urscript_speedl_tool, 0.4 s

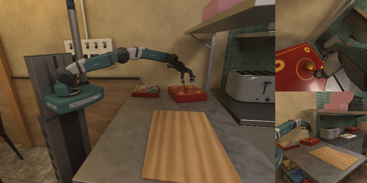R 372 304 1065, 16 99 4, 93 -17 32, 49, tips 15 15 124, 21 79 125, 4 79 125. Base. Camera 431, -1 32 95, 100 4 0

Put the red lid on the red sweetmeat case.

speedl(in_tool([0.021, -0.003, 0.040, -0.01, 0.02, 0.01]), a=5)
rq_move(156)
set_thumb([0.000, 0.016, 0.001])
set_index([0.000, -0.017, 0.001])
set_middle([0.000, -0.015, 0.000])
set_base([0.000, 0.000, 0.000])
